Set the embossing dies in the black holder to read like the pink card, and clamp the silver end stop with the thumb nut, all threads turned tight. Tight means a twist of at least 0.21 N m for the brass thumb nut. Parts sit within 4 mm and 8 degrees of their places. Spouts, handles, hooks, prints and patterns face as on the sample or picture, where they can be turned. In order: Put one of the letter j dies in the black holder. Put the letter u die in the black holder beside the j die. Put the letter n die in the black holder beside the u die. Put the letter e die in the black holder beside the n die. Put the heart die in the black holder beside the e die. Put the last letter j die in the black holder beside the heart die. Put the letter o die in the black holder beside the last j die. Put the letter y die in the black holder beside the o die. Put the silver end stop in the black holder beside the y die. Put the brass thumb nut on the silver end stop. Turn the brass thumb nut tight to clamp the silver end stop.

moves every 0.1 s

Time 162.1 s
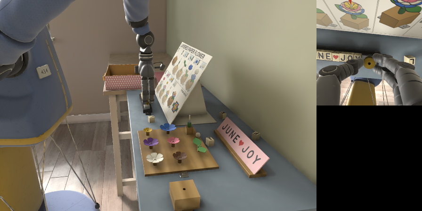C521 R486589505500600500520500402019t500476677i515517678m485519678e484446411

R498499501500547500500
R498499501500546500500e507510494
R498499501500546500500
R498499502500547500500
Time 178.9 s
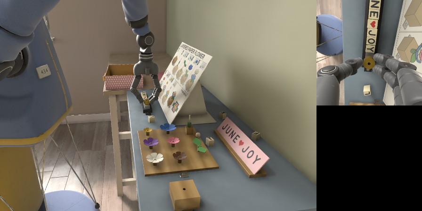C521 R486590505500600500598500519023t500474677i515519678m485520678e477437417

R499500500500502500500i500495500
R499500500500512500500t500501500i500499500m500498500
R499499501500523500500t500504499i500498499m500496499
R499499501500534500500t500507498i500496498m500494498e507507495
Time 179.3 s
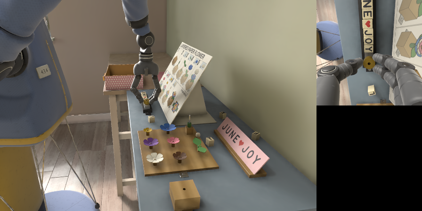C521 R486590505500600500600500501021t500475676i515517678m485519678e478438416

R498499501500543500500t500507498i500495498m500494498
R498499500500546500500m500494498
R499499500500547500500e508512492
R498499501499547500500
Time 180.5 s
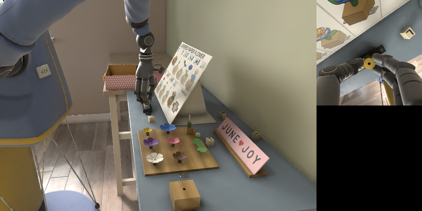C521 R486590505500600500447500415019t500476676i515517678m485519678e487451408

R498499502500546500500
R498499502500546501500e506511495
R498499502500547501500
R499499502500547500500
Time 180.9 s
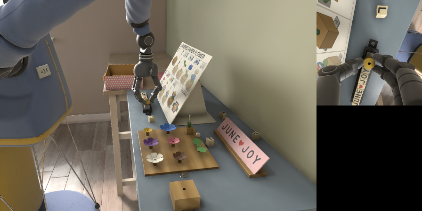C521 R486590504500600500407500463019t500476676i515517678m485518678e490456406

R499499502500547500500e506510496
R499498502500547500500
R499499502500547500500
R499499502500547500500e505511497
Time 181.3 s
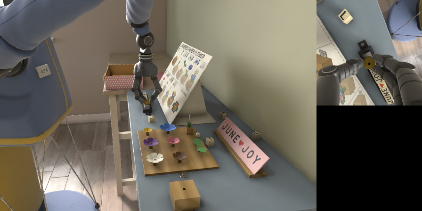C521 R486590505500600500410500543019t500476676i515517678m485518678e493461404

R500498502500546500500
R500499502500546500500
R500499502500547500500e505510497
R500498502500547500500
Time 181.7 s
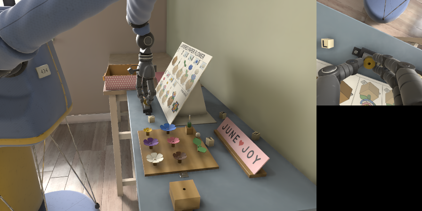C521 R486590505500600500460500592019t500476676i515517678m485518678e494465404

R500498501500547500500
R500499501500547500500e504510497
R500499501500547500500
R500498501500547500500e503508497
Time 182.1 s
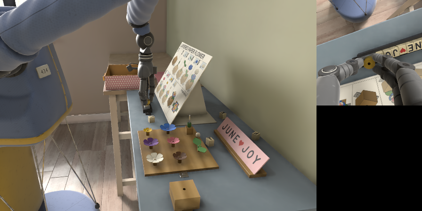C521 R486590505500600500531500595019t500476676i515517678m485518678e496469403

R500499500500545500500
R500499500500537500500
R500498500500527500500
R499498500500515500500
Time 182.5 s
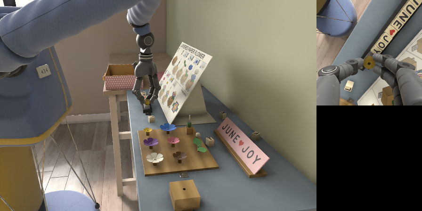C521 R486590505500600500575500567019t500476676i515517678m485518678e498472402

hold
hold
hold
R499499500499500500500t500503499i500498499m500498499
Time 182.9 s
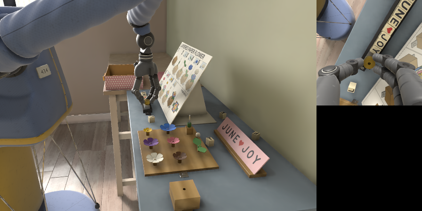C521 R486590505500600500580500560019t500476676i515517678m485518678e498473401

R499499500499501500500t500499500i500501500m500501500
R499498500500500500500t500498500i500501500m500501500
R499499500500496500500t500497500i500503500m500502500
R500499500500487500500t500496500i500504500m500503500e498496500
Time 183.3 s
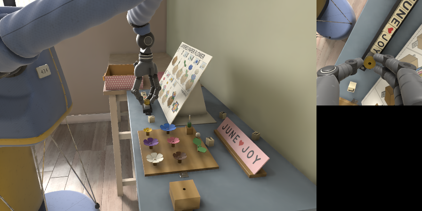C521 R486590505499600500578500563025t500473676i515520678m485521678e498473402

R500499501500476499500t500496500i500509500m500508500
R499499501500465499500t500499500i500509500m500507500
R499499501500457500500i500505500m500504500e497494500
R499499501500454500500
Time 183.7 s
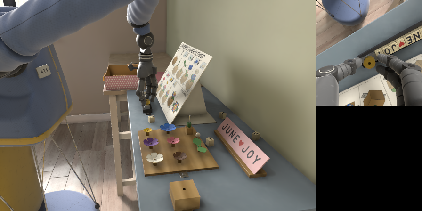C521 R486590505500600500531500595034t500471676i515528678m485528678e496469402

R499499501500454500500e496491502
R499499501500453500500
R499498501500453500500
R499499500500454500500e495492503
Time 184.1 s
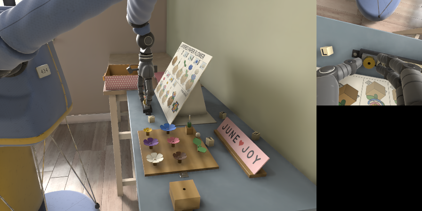C521 R486590505500600500461500592034t500471676i515528678m485528678e495466403

R499499501500454500500
R499498502500453499500
R499499501500453499500e496492502
R499499501500453500500
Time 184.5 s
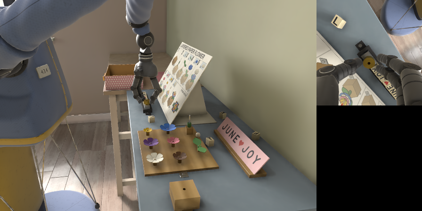C521 R486590505500600500414500551034t500471676i515528678m485528678e493461405

R499499501500454500500e495491502
R499499501500454500500
R499499501500453500500
R500499501500453499500e495491503
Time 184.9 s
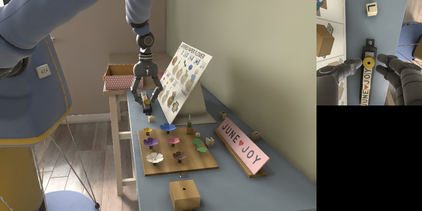C521 R486590505500600500402500481034t500471676i515528678m485528678e491457406

R499499501500454499500
R498499501500454500500e495491503
R499499500500453500500
R499498501500453500500e494491503
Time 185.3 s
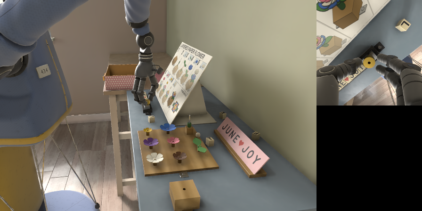C521 R486590505500600500447500415034t500471676i515528678m485528678e488452408

R499499501500453500500
R499499501500453500500e495491504
R499499501500454500500
R499499501500454500500e494491504
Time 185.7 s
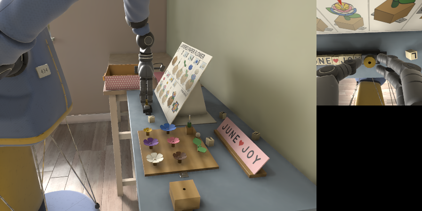C521 R486590505500600500507500400034t500471676i515528678m485528678e485448411

R500499501500453500500
R499498501500453500500
R499499500500454500500e494491504
R499499501501454500500
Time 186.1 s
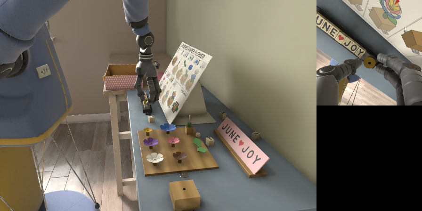C521 R486590505500600500577500436034t500471676i515528678m485528678e482443413

R499499501500453500500e493491505
R499499501500453500500
R499498501500456500500e493491506
R499499501500463500500
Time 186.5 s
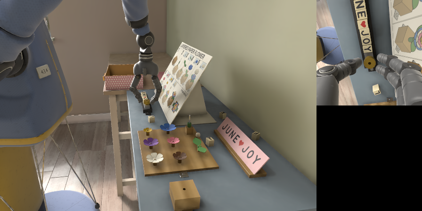C521 R486590505500600500600500500034t500471676i515528678m485528678e478439416

R499500501500472499500
R499499501500485500500
R499498500500496500500
hold
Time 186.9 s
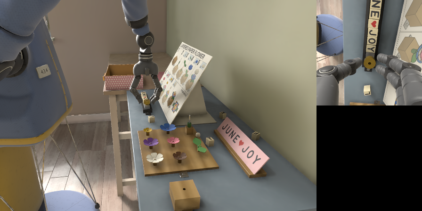C521 R486590505500600500598500520034t500471676i515528678m485528678e477437417

hold
Rt500504500i500495500m500494500
hold
Rt500504500i500495500m500494500
Rt500504500i500495500m500494500
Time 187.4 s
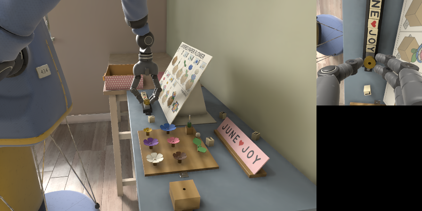C521 R486590505500600500598500519025t500475676i515523678m485522678e477437417

Rt500504500i500495500m500494500
Rt500499500i500495500m500498500
Ri500499500m500499499
Rt500505498i500498499m500495498
R499500501t500510497i500495498m500492497
Rt500512496i500492497m500490497
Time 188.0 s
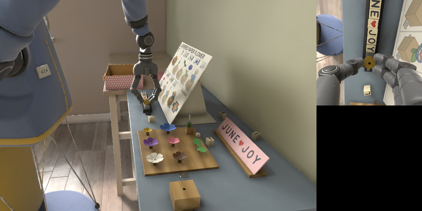C521 R486590505500600500598500519020t500477676i515519678m485519678e477437417

R499499501500503500500m500490497
R499499501500513500500
R499499501500524500500e505505496
R499499501500536500500t500509497i500494498m500492497
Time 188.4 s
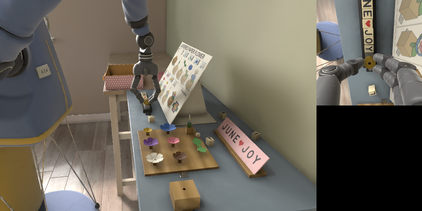C521 R486590505500600500600500506019t500477676i515518678m485519678e478438416

R499499501500544500500i500495498
R499499501500546500500i500494498m500491497e508511493
R499499501500547500500t500510497i500493498m500490497
R499499501500547500500e508511494
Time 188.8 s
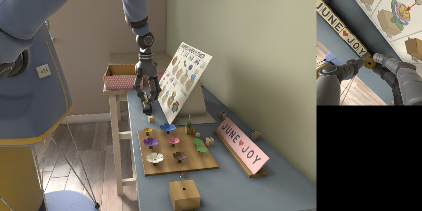C521 R486590505500600500582500443019t500477676i515518678m485519678e482443413

R499499500500547500500
R499499500500547500500
R499499501500546500500e507511494
R498499501500546500500
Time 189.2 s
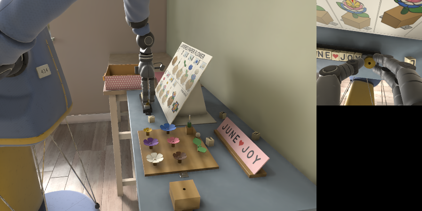C521 R486590505500600500523500403019t500477676i515518678m485518678e485447410

R498499501500547500500e507511495
R498499500500547501500
R498499501500547501500e507512495
R498499501499547500500
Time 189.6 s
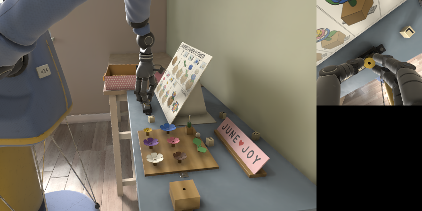C521 R486590505500600500445500417019t500477677i515518678m485518678e487452408

R498499501499547500500
R498499501500547500500e506511495
R498499501500547500500
R498499501500546500500e506511496
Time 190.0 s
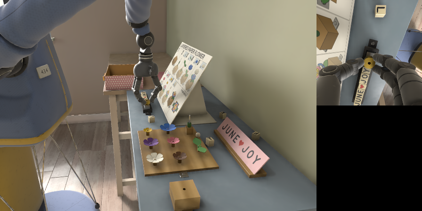C521 R486590505500600500406500466019t500476677i515518678m485518678e490456406

R498499502500546500500
R498499501500547501500e506511496
R499499501500547501500
R499499502500543500500
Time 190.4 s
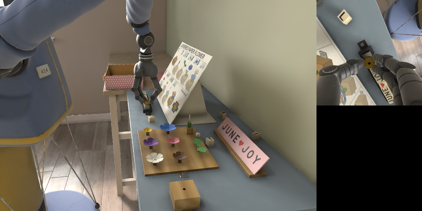C521 R486590505500600500407500536019t500476677i515517678m485518678e492461405

R499499502500535500500e503507498
R499499501500524500500t500512496i500495498m500492497
R499499502500511500500
Rt500509497i500498499m500494498
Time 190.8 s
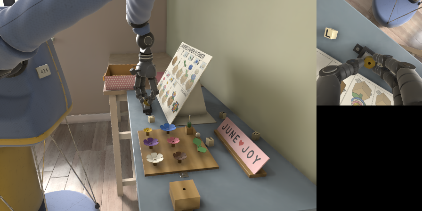C521 R486590505500600500433500574019t500476677i515518678m485518678e493463404

Rt500510497i500497499
Rt500511496i500496498m500492497
R499499501500503500500t500512496i500494498m500491497
R499499501500510500500
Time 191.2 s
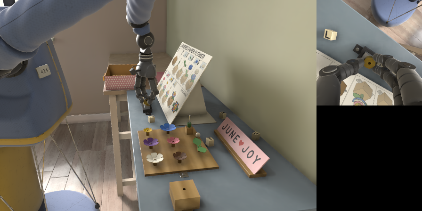C521 R486590505500600500437500578019t500477677i515518678m485518678e493463404

R499499502500518500500
R499499502500526500500t500510496i500496498m500492497
R499499502500532500500t500512496i500495498m500491497
R499499501500534500500e503507497
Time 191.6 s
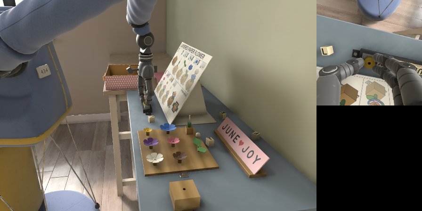C521 R486590505500600500468500595019t500477676i515518677m485518678e495466403

R499499501500530500500
R499499502500523500500t500510497i500496499m500492497
R499499502500515500500t500509497i500497499m500493497
R499499501500507500500t500510497i500496499m500492497
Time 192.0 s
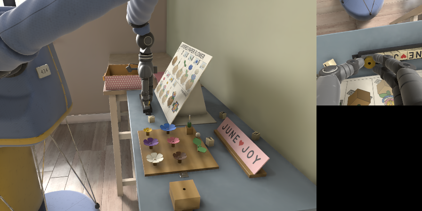C521 R486590505500600500505500600019t500477677i515518678m485518678e496468403

Rt500511496m500491497
Ri500495499
Rt500511496i500495498m500490496
R499499502500504500500
R499499502500511500500
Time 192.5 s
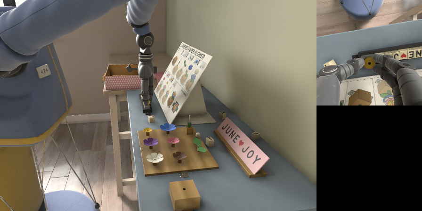C521 R486590505500600500506500600019t500477676i515518678m485518678e496468403

R499499501500519500500e501502499
R499499501500527500500
R499499501500532500500
R499498501500534500500
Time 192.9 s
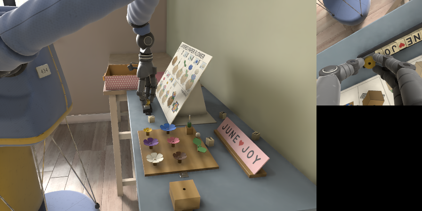C521 R486590505500600500543500590019t500477676i515517677m485519678e497470402

R499499501500532500500e502506498
R499499501500525500500
R499498501500516500500
hold
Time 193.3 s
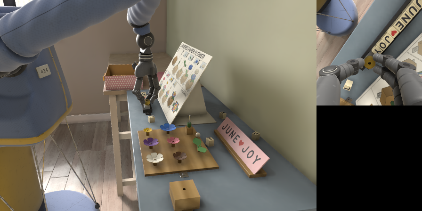C521 R486590505500600500573500568019t500477676i515518677m485519678e498472402

hold
hold
hold
R499499501500502500500t500506498i500497499m500494498
Rt500501500i500499500m500499500
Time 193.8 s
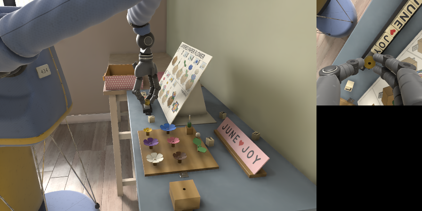C521 R486590505500600500575500567019t500477676i515518678m485519678e498472402

Rt500499500i500501500m500501500
R499499502499498499500t500497500i500503500m500503500
R499499502499489499500t500496500i500504500m500504500
R499499501500478500500t500495500i500508500m500507500
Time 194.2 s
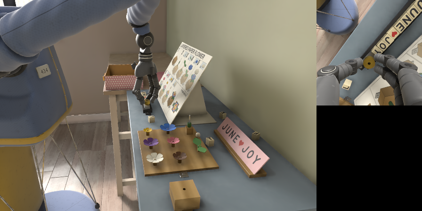C521 R486590505500600500566500575027t500473677i515522678m485523678e498471403

R499499501500466500500e497494499
R499499501500458500500t500499500
R499499501500455500500e497493500
R500499501500454500500
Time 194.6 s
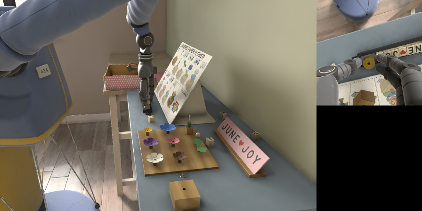C521 R486590505500600500508500600034t500471677i515527678m485527678e496468403

R499499501500454500500e496492501
R499499501500454500500
R499499501500454500500
R499499501500454500500e496492501
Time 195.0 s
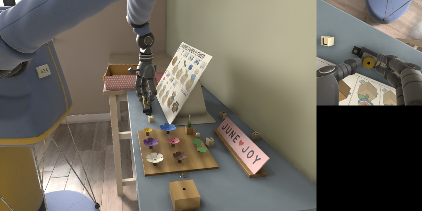C521 R486590505500600500448500585034t500471677i515527678m485527678e494465404

R499499501500454500500
R499498501500454499500e495491502
R499499501500454499500
R499499501500454500500e495491502
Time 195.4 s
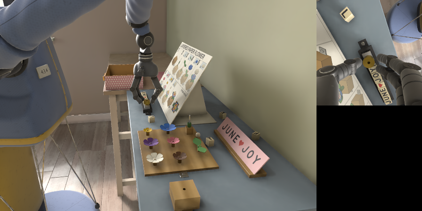C521 R486590505500600500402500521034t500471677i515527678m485527678e492460405

R499499501500454500500
R499499501500454500500
R499499500500454500500e495491503
R499499501500459500500
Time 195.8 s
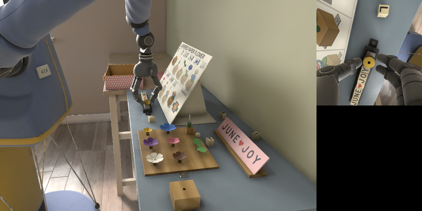C521 R486590505500600500412500453034t500471677i515527678m485527678e490455407

R499499501500468499500
R500499501500481500500
R499498501500492500500
R499499501
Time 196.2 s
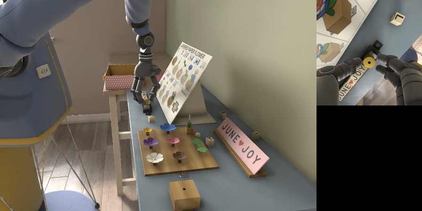C521 R486590505500600500426500432034t500471677i515527678m485527678e489454408

hold
Rt500501500m500498500
R500499500t500505500i500496501m500494500
Rt500505500
R500500500t500505500i500495500m500494500
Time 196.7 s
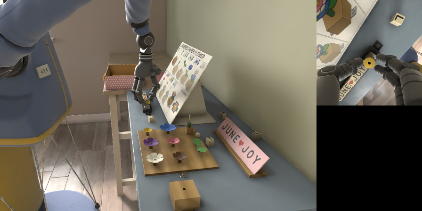C521 R486590505500600500426500433029t500474677i515526678m485524678e489454407

Rt500501500i500494500m500494500
Ri500494500m500494500
R499499500i500494500m500499500
Ri500494499
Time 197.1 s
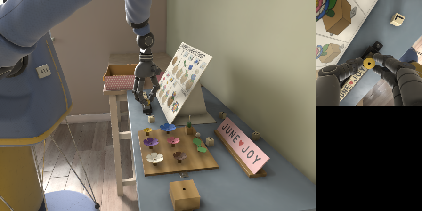C521 R486590505500600500426500433022t500475677i515519679m485519679e489454407

Rt500502499i500498499m500497499
Rt500506498i500496498m500493498
Rt500509497i500494498m500491497
R500499501500505500500i500494498
R500499501500512500500
R499499501500520500500t500509497i500494498e502503498
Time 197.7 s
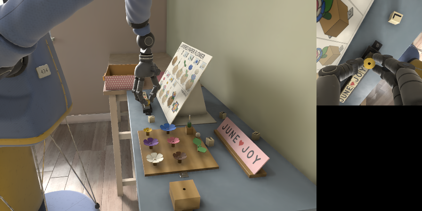C521 R486590505500600500421500439019t500476676i515517678m485519679e489455407

R499499501500529500500t500510497i500493498m500490497
R500499501500533500500t500511496i500493497
R500499500500534500500m500489496
R499499500499530500500e503506498
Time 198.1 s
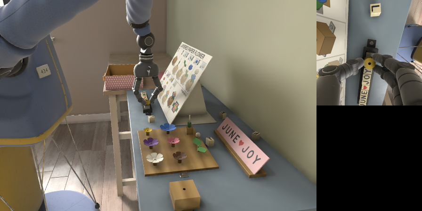C521 R486590504500600500402500482019t500477676i515516678m485519679e491458405

R499499501499523500500
R499499502500514499500
hold
hold
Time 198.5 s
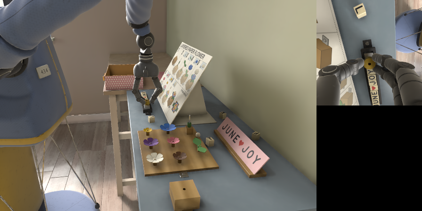C521 R486590504500600500400500504018t500477676i515515677m485519679e491459405

R500498502500501500500t500510497i500496499
Rt500505498i500498499m500494498
R499498502500502500500t500499500i500500499m500499500
R499498502500501500500t500498500i500501500m500501500
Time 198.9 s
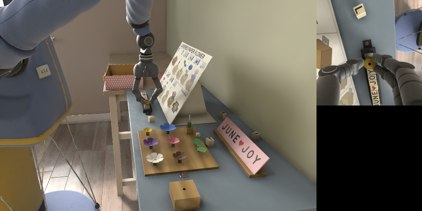C521 R486590504500600500400500506019t500476676i515516677m485520679e491459405

R499498503500498500500t500497500i500503500m500502500
R499498503500488500500t500496500i500505500m500503500
R499498503500477500500t500495500i500511500m500508499e497494503
R499498502500466500500t500498500i500512500m500506499
